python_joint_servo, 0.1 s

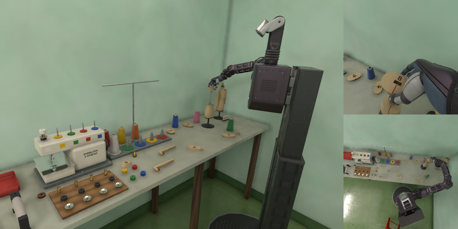R joints 34 102 -52 82 137 -37 -6, 418 -529 324, 19 45 -87, 92 -39 0, 32, tips 13 8 105, 13 68 105, 5 38 53, -9 36 47, -18 35 42. Torso joints 763. Base. Camera 107 1169 625, 34 -89 -30, -93 -37 5
arm.servo_j([0.596, 1.784, -0.916, 1.426, 2.390, -0.646, -0.108])
arm.gripper.move(0.032)
arm.move_thumb(0.013, 0.008, 0.105)
arm.move_index(0.013, 0.068, 0.105)
arm.move_middle(0.005, 0.038, 0.053)
arm.move_ring(-0.009, 0.036, 0.047)
arm.move_little(-0.018, 0.035, 0.042)
torso.move(0.763)
base.move(0.000, 0.000, 0.000)

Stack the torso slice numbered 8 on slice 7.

arm.servo_j([0.601, 1.766, -0.952, 1.420, 2.408, -0.619, -0.138])
arm.gripper.move(0.016)
arm.move_thumb(0.014, 0.024, 0.103)
arm.move_index(0.014, 0.052, 0.103)
arm.move_ring(-0.009, 0.036, 0.046)
